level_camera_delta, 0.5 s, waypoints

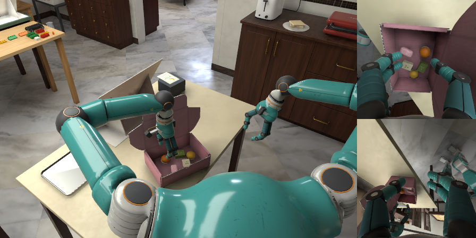R 298 735 796, -38 93 -2, 49 18 -86, 44, tips 0 -31 145, 12 30 147, -12 30 147. L -46 775 739, 0 100 1, -52 -1 85, 59, tips 0 39 145, 12 -38 147, -12 -38 147. Base. Camera 897, 0 64 77, 100 -1 0

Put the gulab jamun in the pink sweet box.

R500500500500500500501t500500500i500500500m500500500 L369500442499495500502t500501500i500499500m500499500 B500500500
